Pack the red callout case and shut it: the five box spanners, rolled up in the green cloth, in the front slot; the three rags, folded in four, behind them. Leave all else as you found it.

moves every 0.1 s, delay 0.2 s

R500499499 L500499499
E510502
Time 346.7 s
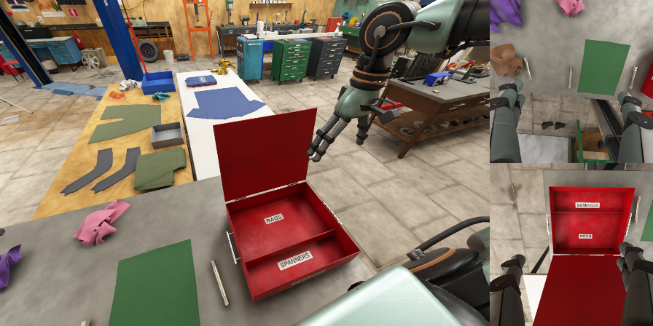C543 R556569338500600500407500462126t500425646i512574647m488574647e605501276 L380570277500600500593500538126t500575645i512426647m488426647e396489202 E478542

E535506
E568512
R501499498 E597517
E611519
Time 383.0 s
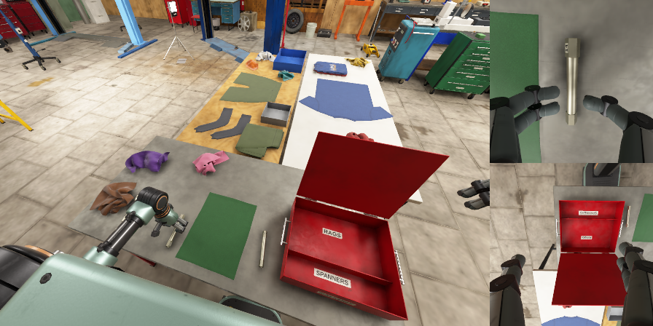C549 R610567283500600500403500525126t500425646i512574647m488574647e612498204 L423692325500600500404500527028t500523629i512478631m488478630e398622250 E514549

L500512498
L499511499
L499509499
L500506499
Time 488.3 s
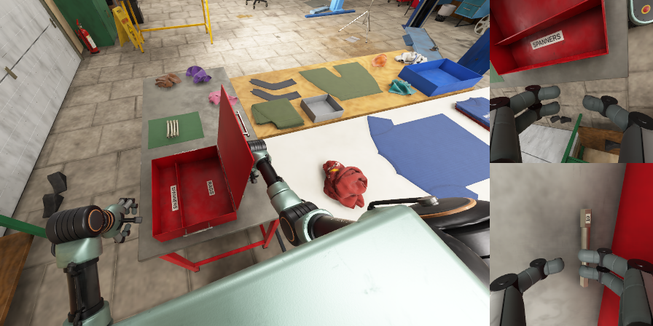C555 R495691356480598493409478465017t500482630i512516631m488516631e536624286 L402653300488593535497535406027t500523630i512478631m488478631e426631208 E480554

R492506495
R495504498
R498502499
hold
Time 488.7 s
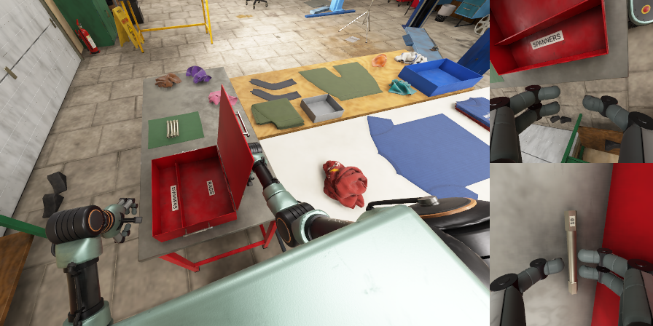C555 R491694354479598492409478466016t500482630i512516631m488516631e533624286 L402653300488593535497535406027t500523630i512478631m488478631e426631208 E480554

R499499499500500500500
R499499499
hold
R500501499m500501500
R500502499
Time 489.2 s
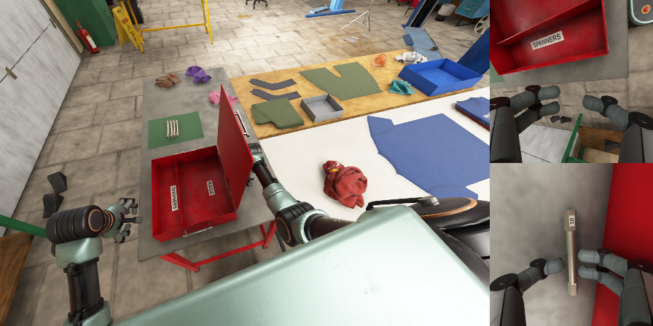C555 R491694354478597492409477466016t500482630i512516631m488516630e533624286 L402653300488593535497535406027t500523630i512478631m488478631e426631208 E480554

R500503499
R500503499m500502500
R500503499
R500503499501500499500
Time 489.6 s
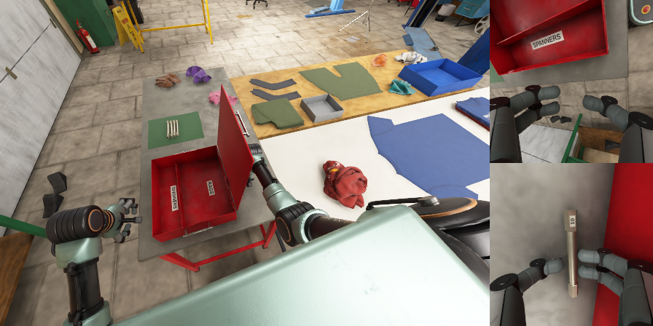C555 R491695354478597492409477466016t500482630i512516631m488516630e533624286 L402653300488593535497535406027t500523630i512478631m488478631e426631208 E480554

hold
R500500499500500499500
hold
hold
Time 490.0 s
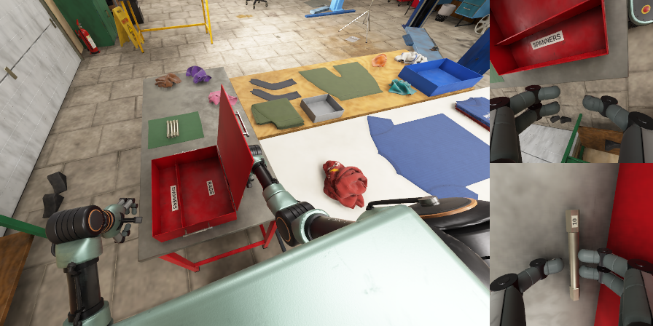C555 R491697354479597493409477466017t500482630i512516631m488517630e533624286 L402653300488593535497535406027t500523630i512478631m488478631e426631208 E480554

R501500499501500498500
R503500500m500500501
R505500501501500497500
R507500502501500496500
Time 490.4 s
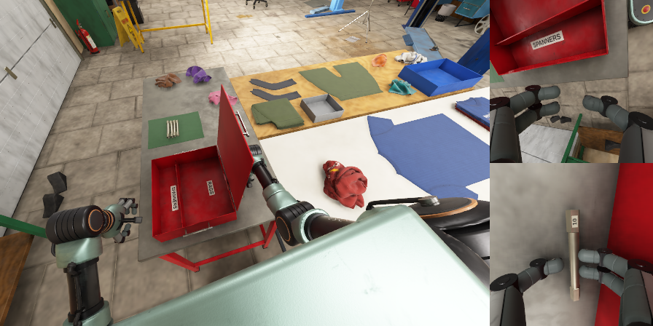C555 R491697354480598493409479466017t500482630i512516631m488517630e533624286 L402653300488593535497535406027t500523630i512478631m488478631e426631208 E480554

R508500502501500496500m500499500
R508500502502500497500
R507501502502500497500
R507500501501500497500m500500499
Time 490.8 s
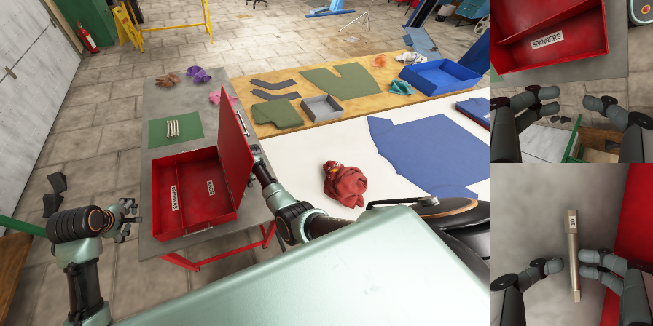C555 R494697355485599494408484465017t500482630i512516631m488517631e533624286 L402653300488593535497535406027t500523630i512478631m488478631e426631208 E480554

R505499501
R503500500501500499500
R502500500
R501499499
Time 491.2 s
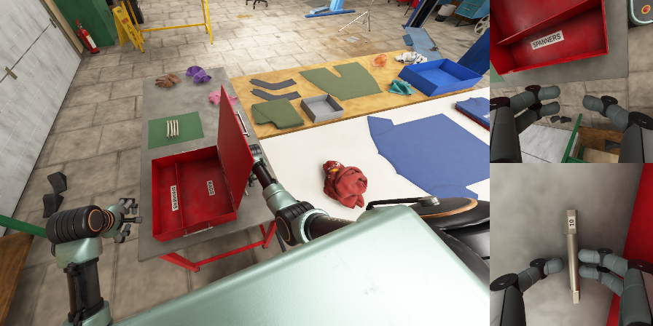C555 R497698356488599496407487465017t500482630i512516631m488517630e534624286 L402653300488593535497535406027t500523630i512478631m488478631e426631208 E480554

hold
hold
R502499500500500499500
R504499501
R506499502501500498500
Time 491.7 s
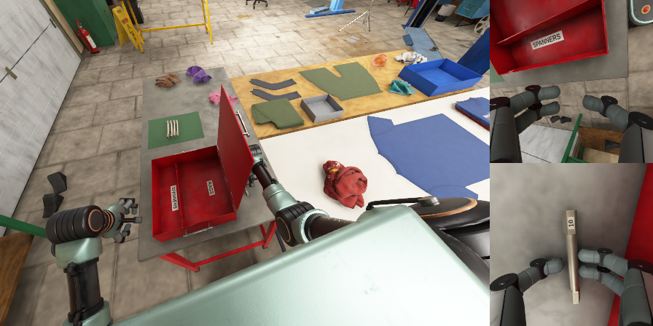C555 R497698356489599496407488465017t500482630i512516631m488517630e533624286 L402653300488593535497535406027t500523630i512478631m488478631e426631208 E480554

R509500502501500498500
R509500502501499498500
R509500502501499497500
R509499502501500497500
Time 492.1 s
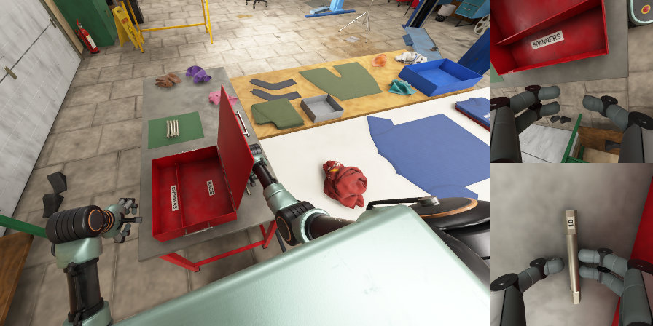C555 R500698357491600497407491465017t500482630i512516631m488517630e534624287 L402653300488593535497535406027t500523630i512478631m488478631e426631208 E480554

R509499503501500497500
R509500503501499497500
R509500502501499498500
R508500502501500498500
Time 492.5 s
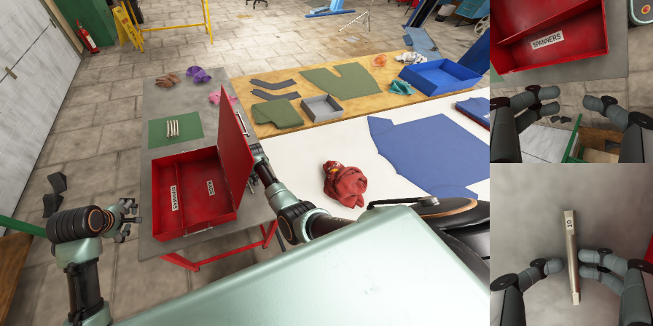C555 R503698359496600498407496464017t500482630i512516631m488517630e535624287 L402653300488593535497535406027t500523630i512478631m488478631e426631208 E480554

R507500501501500498500
R506499501501500498500
R504499500
R502499500
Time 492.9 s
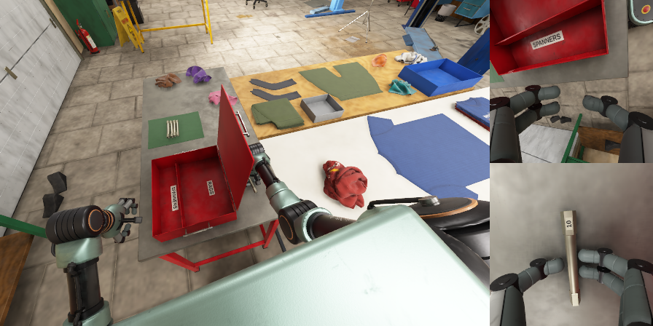C555 R506698360499600500407499463017t500483630i512516631m488517630e536624287 L402653300488593535497535406027t500523630i512478631m488478631e426631208 E480554

hold
hold
R501500499
R501501499500499500500
hold
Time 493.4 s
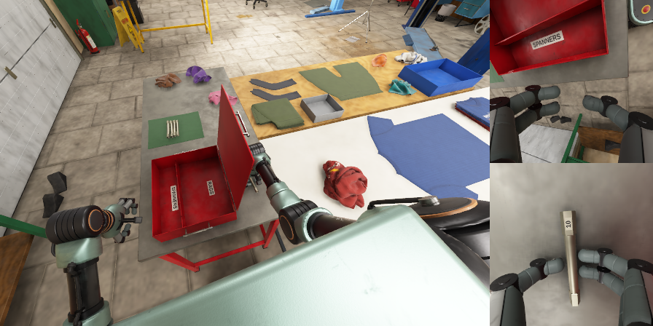C555 R507698360500600500407500463017t500483630i512516631m488517630e536624287 L402653300488593535497535406027t500523630i512478631m488478631e426631208 E480554

hold
Rt500504500i500496500m500496500
Ri500495500m500495500
Rt500504500i500495500
Rt500500499i500500499m500500499
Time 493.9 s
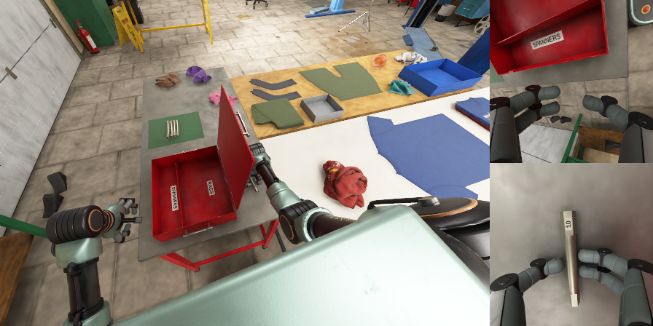C555 R507698360500600500407500463014t500484629i512515630m488515630e536624288 L402653300488593535497535406027t500523630i512478631m488478631e426631208 E480554

Rt500502498i500499498m500499498
hold
Rt500503499i500498500m500498500
Rm500498500
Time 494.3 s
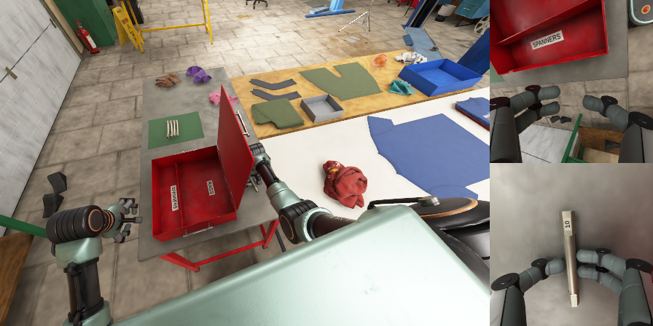C555 R507699360500600500407500463013t500485629i512514630m488515630e536624287 L402653300488593535497535406027t500523630i512478631m488478631e426631208 E480554

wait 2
R501498499
R501495499
R500492500
R500490500i500497499m500497499
R500489499t500502499
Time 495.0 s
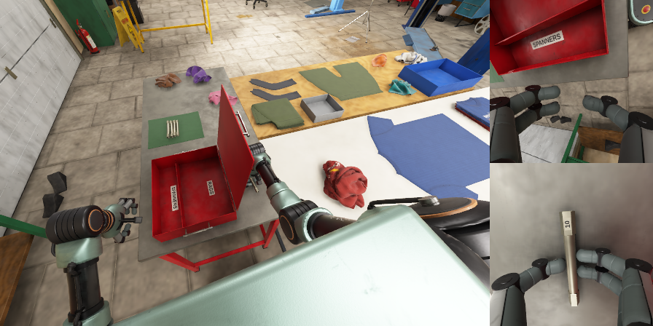C555 R507697360500600500407500463011t500486629i512514631m488514630e536624287 L402653300488593535497535406027t500523630i512478631m488478631e426631208 E480554

R500490499
R500490499
R501490499i500497499
R501493499t500503499
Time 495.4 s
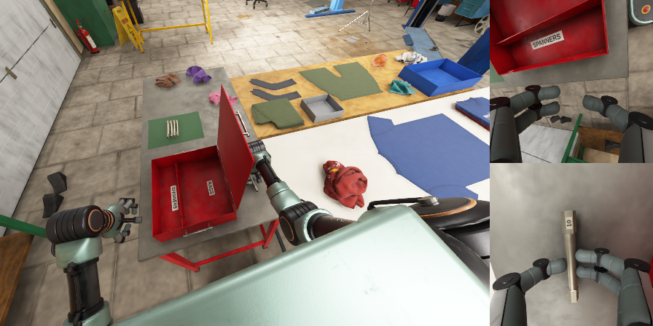C555 R507694360500600500407500463010t500486629i512513631m488513630e536624286 L402653300488593535497535406027t500523630i512478631m488478631e426631208 E480554

hold
hold
R505496497500502500500
R511491494500505500500
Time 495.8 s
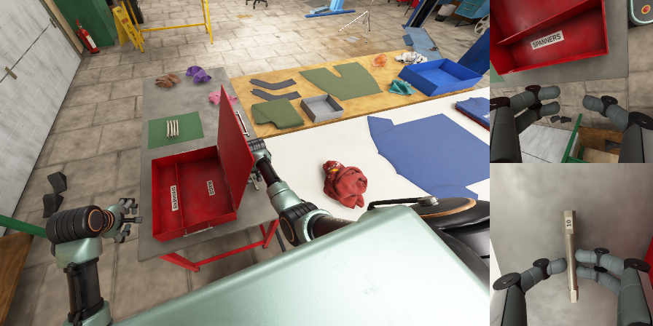C555 R507691360500600500407500463010t500486629i512513631m488513630e536624286 L402653300488593535497535406027t500523630i512478631m488478631e426631208 E480554

R518487490500508500500
R522484488500510500500
R523483486500510500500
R522483485501511500500
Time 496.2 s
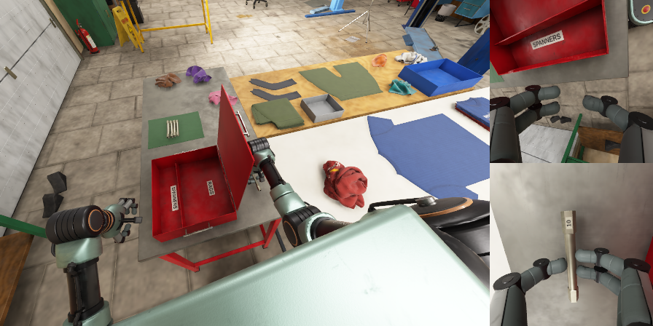C555 R513688357500600500404500471010t500486629i512513631m488513630e541627281 L402653300488593535497535406027t500523630i512478631m488478631e426631208 E480554

R521483484501512501500
R520483483502512502500
R520483482502513502500
R520483481502513502500
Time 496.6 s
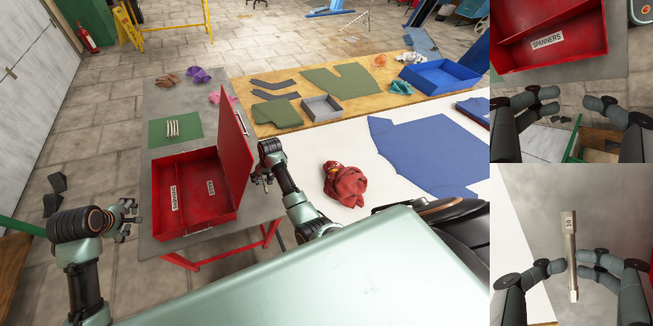C555 R522680351499600502401499488010t500486629i512513631m488513630e551630274 L402653300488593535497535406027t500523630i512478631m488478631e426631208 E480554

R520483482503513502500
R520484481502513502500
R519484480502513502500
R518484480503513502500
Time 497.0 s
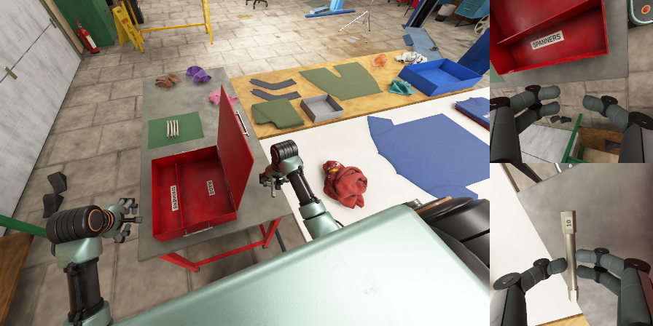C555 R530673343496600506400496507010t500486629i512513631m488513630e563631266 L402653300488593535497535406027t500523630i512478631m488478631e426631208 E480554

R518484480503513502500
R518484479502513502500
R515486480502511502500
R513488482502510502500
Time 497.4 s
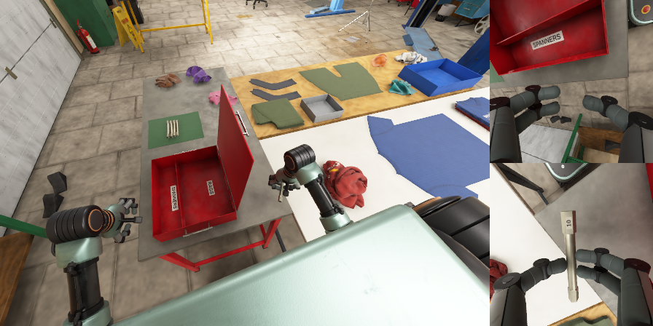C555 R538667335495599511404492527010t500486629i512513631m488513630e579628259 L402653300488593535497535406027t500523630i512478631m488478631e426631209 E480554

R510490486501508502500
R506493490501505501500
R503496495
R500498498500501500500
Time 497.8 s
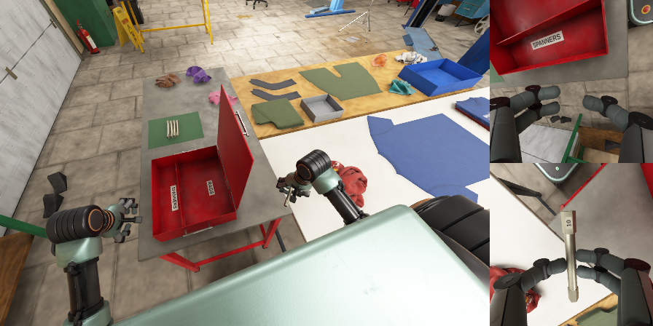C555 R543662328494599515409489539010t500486629i512513631m488513630e590622256 L402653300488593535497535406027t500523630i512478631m488478631e426631209 E480554

hold
R500499499
Rt500504498m500498500 B499500500
B491503499
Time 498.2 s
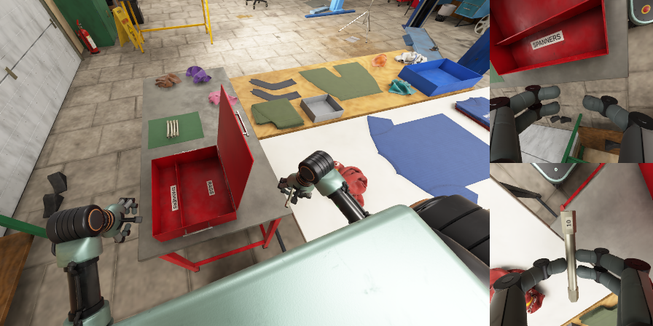C555 R543662328494599515409489541010t500486629i512513631m488513630e591622255 L402653300488593535497535406027t500523630i512478631m488478631e426631209 E480554

B477508497
B463513495
B454516494
B453516494
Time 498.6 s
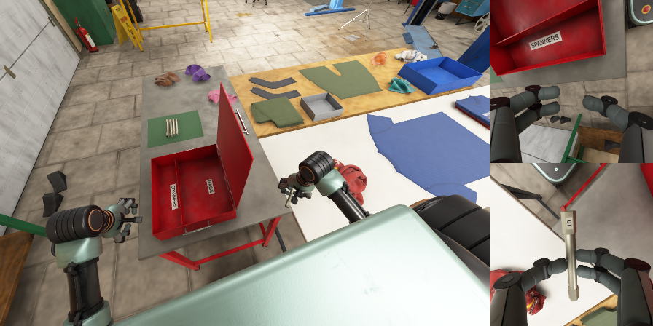C555 R543662326494599514409489541009t500487629i512513631m488514631e592621249 L402653298488593535497534406027t500523630i512478631m488478631e426630202 E480554

B459514494
B471510496
B487505498
B499504499
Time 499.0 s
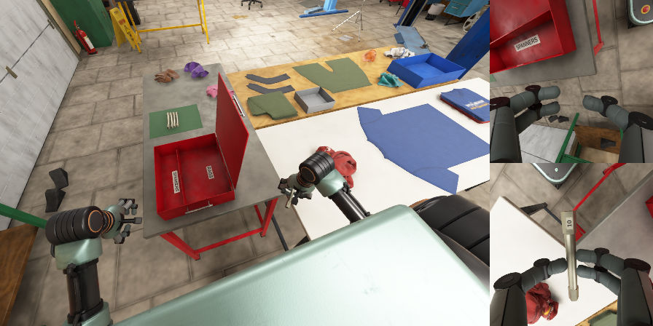C554 R543661329494599516409488541009t500487629i512513631m488514631e591622258 L401652301488592536497536407027t500523630i512478631m488478631e426631211 E480554

B503511497
B502522494
B500533492
B499542490
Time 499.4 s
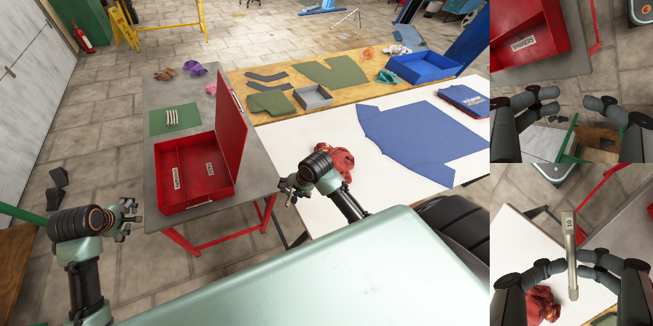C555 R542662327494599514409489541009t500487629i512513631m488514631e588622253 L401652299487593535497535406027t500523630i512478631m488478631e423631206 E480554

R496496493 B499550488
B500556486
B501560485
B502564484
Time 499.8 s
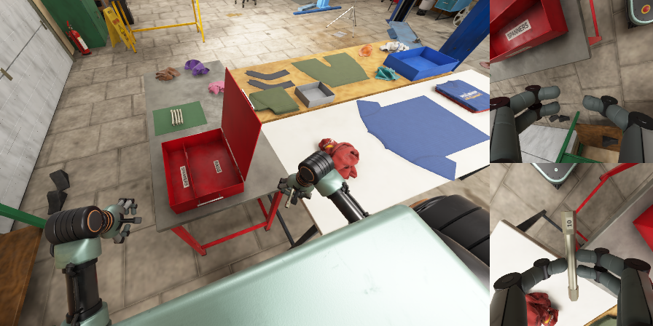C555 R543661328494599515409489541009t500487629i512513631m488514631e587622255 L401652300487593536497535407027t500523630i512478631m488478631e422631209 E480554

B502567483
B501569482
B501568483
B501565484
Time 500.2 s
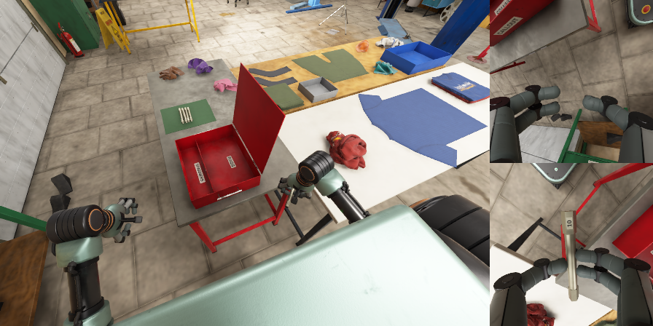C555 R543662327494599515409489541009t500487629i512513631m488514631e587622253 L401653300487593535497535406027t500523630i512478631m488478631e421631207 E480554

B501563484
B501557485
B501551487
B501544489
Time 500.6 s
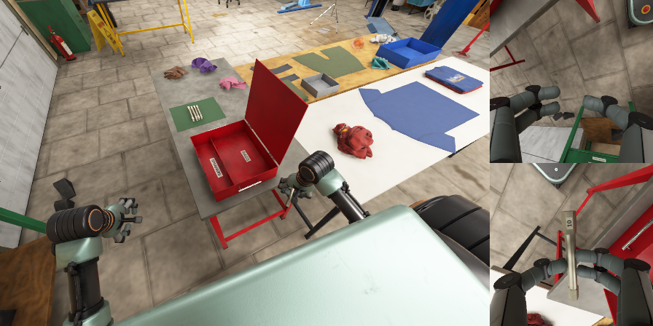C555 R544661328495599515409489541009t500487629i512513631m488514631e589622255 L402653300488593535497535406027t500523630i512478631m488478631e424631209 E480554

B500537491
B500528493
B500519495
B500510498
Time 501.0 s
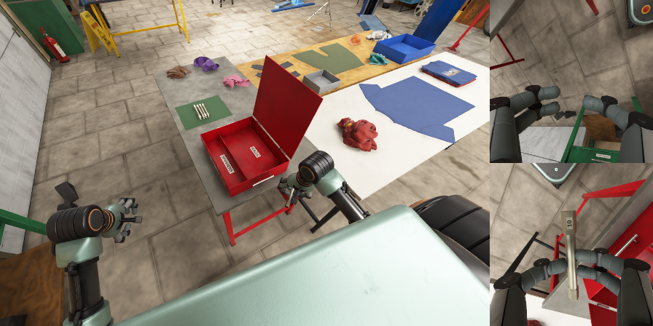C555 R544661328495599515409489541009t500487629i512513631m488514631e591622255 L402653300488593535497535406027t500523630i512478631m488478631e426631209 E480554

B502505498
B507508495
B513516491
B519525487
